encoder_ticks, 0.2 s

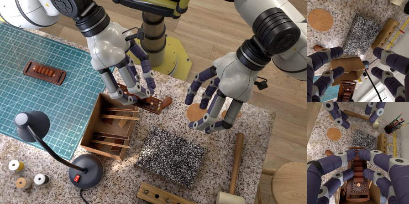R joints 105 13 -62 94 92 -82 74, 641 160 268, 27 57 -77, 92 9 39, 3, tips 29 -17 232, 29 12 231, -29 26 235, -29 -23 235. L joints 89 56 -41 117 94 -102 -106, 643 358 219, 49 -30 -82, 86 32 40, 75, tips 29 51 235, 29 -50 235, -29 -50 235, -29 50 235. Torso joints 436. Camera 933 288 1072, -31 -9 -95, -30 95 0
3242,2198,1341,3123,3100,1110,2887,3,29,-17,232,29,12,231,-29,26,235,-29,-23,235,3057,2687,1587,3378,3112,884,845,75,29,51,235,29,-50,235,-29,-50,235,-29,50,235,436

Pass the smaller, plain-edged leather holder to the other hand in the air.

3263,2144,1312,3098,3063,1132,2903,2,29,-17,233,29,12,231,-29,15,231,-29,-12,231,3072,2673,1564,3374,3111,881,789,76,29,51,235,29,-51,235,-29,-51,235,-29,51,235,439
